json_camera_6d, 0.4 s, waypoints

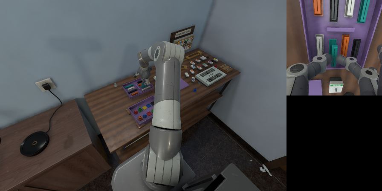R 11 -117 1119, 1 53 85, -51 -73 46, 7, tips 0 -17 176, 30 100 174, 0 14 177, -30 94 176. Base. Camera 843, 0 -65 -76
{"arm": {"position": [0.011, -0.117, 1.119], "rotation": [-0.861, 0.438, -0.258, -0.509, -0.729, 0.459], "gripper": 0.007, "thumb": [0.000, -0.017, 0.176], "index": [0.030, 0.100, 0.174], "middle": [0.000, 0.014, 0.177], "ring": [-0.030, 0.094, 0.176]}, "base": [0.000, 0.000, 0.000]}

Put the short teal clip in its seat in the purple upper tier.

{"arm": {"position": [0.011, -0.109, 1.128], "rotation": [-0.859, 0.441, -0.258, -0.511, -0.727, 0.458], "gripper": 0.000, "thumb": [0.000, -0.008, 0.172], "index": [0.030, 0.100, 0.175], "middle": [0.000, 0.000, 0.172], "ring": [-0.030, 0.094, 0.176]}, "base": [0.000, 0.000, 0.000]}
